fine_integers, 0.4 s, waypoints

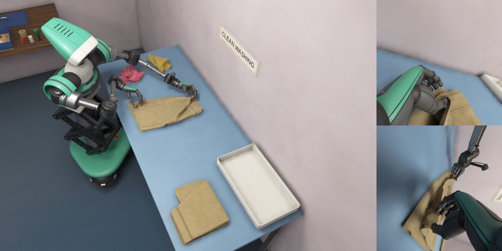R 369 101 845, 55 -55 -63, 71 71 0, 28, tips 15 26 125, 21 68 125, 4 68 125, -12 69 122, -28 71 109. L 722 290 853, 66 -67 -35, -71 -70 0, 29, tips 15 -25 124, 21 -68 126, 4 -68 125, -13 -69 122, -27 -71 109. Base. Camera 1150 -1123 2320, -19 60 -77, 94 33 2
36925,10076,84472,8741,21132,-4187,2762,1466,2551,12456,2077,6821,12520,413,6804,12532,-1228,6873,12155,-2760,7084,10929,72153,29027,85281,20954,-8826,14526,2850,1462,-2486,12447,2094,-6835,12556,387,-6837,12541,-1260,-6853,12164,-2735,-7066,10921,0,0,0

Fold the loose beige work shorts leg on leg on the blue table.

32515,14751,86312,7794,25882,-1944,2803,1479,2524,12459,2150,6860,12515,416,6811,12529,-1225,6863,12152,-2756,7103,10930,67282,34975,87298,23322,-9871,11846,2827,1469,-2504,12434,2086,-6789,12559,388,-6802,12551,-1257,-6852,12162,-2740,-7032,10930,0,2,0
